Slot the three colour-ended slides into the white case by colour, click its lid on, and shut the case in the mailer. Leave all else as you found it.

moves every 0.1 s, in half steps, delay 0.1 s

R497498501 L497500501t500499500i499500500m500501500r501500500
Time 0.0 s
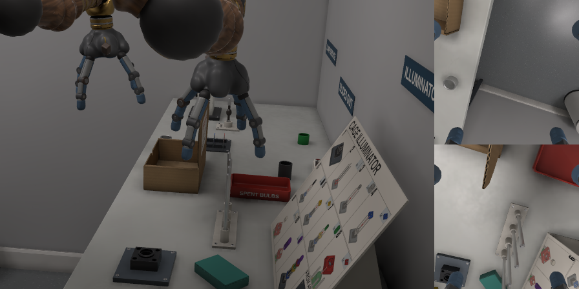C518 R505597547498600507585505448195t500390679i609500679m500609679r391500679e490521438 L429597630509600502450507413195t500610679i610500679m500390679r390500679e403531526

R504496500501500498500t500506500i494500500m500494500r506500500 L498496499503506499500t500494500i494500500m500506500r506500500
R512488500503502495500t500512500i489500500m500489500r511500500 L497490498509518497500t500488500i488500500m500512500r512500500
R523478501506504490500t500511500i489500500m500489500r511500500 L493484496515534495500t500489500i488500500m500512500r512500500
R535468501511506483500t500508500i489500500m500489500r511500500 L492476495520552494500t500492500i489500500m500511500r511500500
R544462502511508479500t500506500i489500500m500489500r511500500 L489470495521564497500t500495500i489500500m500511500r511500500
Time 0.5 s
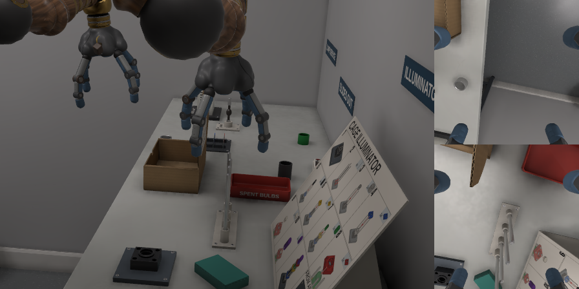C518 R510594547504599511584503446175t500403679i597500679m500597679r403500679e490521437 L429594630512599509435515426174t500597679i597500679m500403679r403500679e399534523

R548462502512508477500t500505500i489500500m500489500r511500500e505488482 L489468495517568504500t500495500i489500500m500511500r511500500e452540505
R553468506513508480500t500506500i489500500m500489500r511500500e504490483 L492474495513568506500t500494500i489500500m500511500r511500500
R559478504513508480500t500507500i489500500m500489500r511500500e500496486 L490480494509568508500t500492500i489500500m500511500r511500500
R561486506510508480500t500508500i489500500m500489500r511500500e500498493 L483484489511568509500t500492500i489500500m500511500r511500500
R562492504508508484500t500508500i489500500m500489500r511500500e503498499 L478490483511568509500t500491500i489500500m500512500r511500500
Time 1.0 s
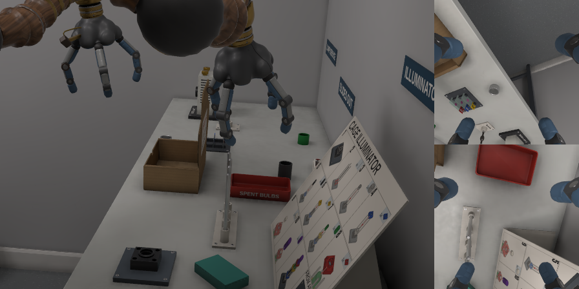C518 R526586549524595521579493439148t500413679i580500679m500580679r420500679e491519431 L427587628516598513403518483147t500587679i580500679m500420679r420500679e384546524

R560498503508508488500t500509500i489500500m500489500r511500500e502500504 L472494480509568508500t500491500i488500500m500512500r512500500
R554506504506508490500t500509500i488500500m500488500r512500500e500502507 L471496479509568508500t500491500i488500500m500512500r512500500
R544520505505506492500t500509500i488500500m500488500r512500500 L472500480509568508500t500491500i488500500m500512500r512500500
R531534503507506493500t500509500i488500500m500488500r512500500 L474504481511568509500t500491500i488500500m500512500r512500500
R521536501507506493500t500511500i488500500m500488500r512500500 L476512482510570511500t500489500i495500500m500505500r505500500e423530539
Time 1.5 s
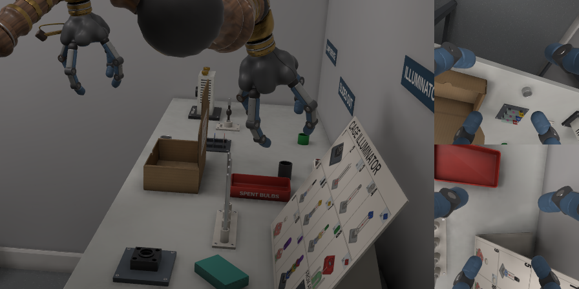C518 R542589550534591524574490434116t500427679i563500679m500563679r437500679e491519432 L421586623516598514413507548114t500572679i562500679m500439679r438500679e363558530

R509530501504504493500t500512500i487500500m500487500r513500500 L476516485509570508500t500488500i495500500m500505500r505500500e424524541
R503518499t500512500i487500500m500487500r513500500 L481516488507556504500t500488500e426518541
Rt500513500i487500500m500487500r513500500 L487512491506534502500t500497499i492500499m500508499r508500499e436512540
Rt500513499i487500499m500487499r513500499 L490510494504522500500t500491498i483500496m500516496r517500496e429510555
Rt500513499i486500499m500487499r513500499 L491508496506520499500t500497499i498500499m500502499r502500499
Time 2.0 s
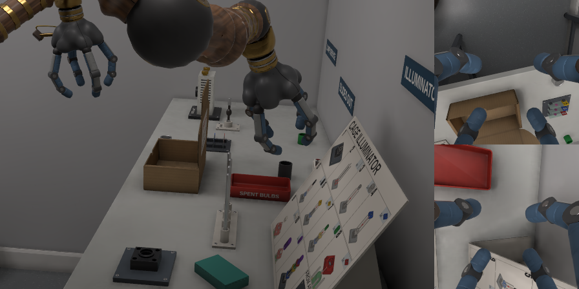C518 R544594550538589526572489432077t500447679i543500679m500543679r457500679e488523432 L417590620516598514447497584090t500558679i552500679m500448679r448500679e340565542

Rt500513500i487500500m500487500r513500500 L489506498506520499500t500498501i506500501m500494501r494500501
Rt500511500i488500500m500488500r512500500 L488506497506520499500
Rt500512500i488500500m500488500r512500500 L490508494506520499500
Rt500512500i487500500m500487500r513500500 L488510492512528496500e434490541
Rt500512500i487500500m500487500r513500500 L487512491519538493500e415486536
